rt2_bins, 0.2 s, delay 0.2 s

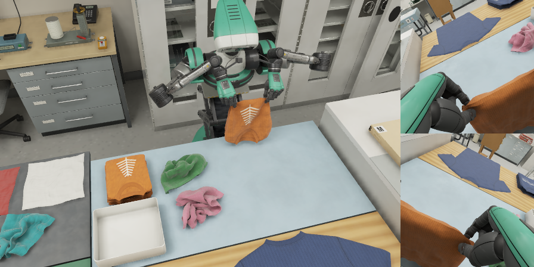R 451 -82 1059, 0 25 -97, 100 3 0, 0, tips 16 39 124, 16 57 125, 7 45 63, -11 42 56, -22 41 51. L 448 81 1058, 1 -25 -97, -100 -4 0, 0, tips 17 -41 123, 16 -56 125, 6 -45 63, -10 -43 56, -22 -42 51. Base. Camera 1594 -462 2077, -69 13 -71, 19 98 -1

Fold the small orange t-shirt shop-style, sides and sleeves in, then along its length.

0 131 128 124 127 130 128 255 128 128 128 128 128 128 128 128 128 128 128 128 128 128 128 132 128 124 128 129 128 255 128 128 128 128 128 128 128 128 128 128 128 128 128 128 128 128 128 128
